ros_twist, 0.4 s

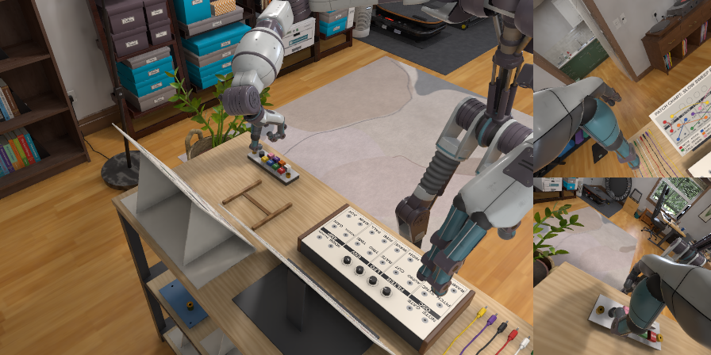R 587 -332 56, 1 0 -100, -99 -14 -1, 28, tips 24 23 137, 25 89 135, 9 54 93. L 772 487 483, 0 0 -100, -100 0 0, 119, tips 22 14 152, 30 -130 154, 6 -130 154. Base. Camera 1186 669 936, -38 -65 -66, -86 52 -1

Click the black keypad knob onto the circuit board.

right_twist: {linear: {x: -0.084, y: 0.018, z: 0.156}, angular: {x: 0.00, y: 0.01, z: -0.03}}
right_gripper: {position: 0.027}
right_thumb: {thumb_x: 0.001, thumb_y: 0.015, thumb_z: -0.009}
right_index: {index_x: 0.000, index_y: 0.000, index_z: 0.000}
right_middle: {middle_x: 0.000, middle_y: 0.000, middle_z: 0.000}
left_twist: {linear: {x: 0.000, y: 0.000, z: 0.000}, angular: {x: 0.00, y: 0.00, z: 0.00}}
left_gripper: {position: 0.119}
left_thumb: {thumb_x: 0.000, thumb_y: 0.000, thumb_z: 0.000}
left_index: {index_x: 0.000, index_y: 0.000, index_z: 0.000}
left_middle: {middle_x: 0.000, middle_y: 0.000, middle_z: 0.000}
cmd_vel: {linear: {x: 0.000, y: 0.000}, angular: {z: 0.000}}
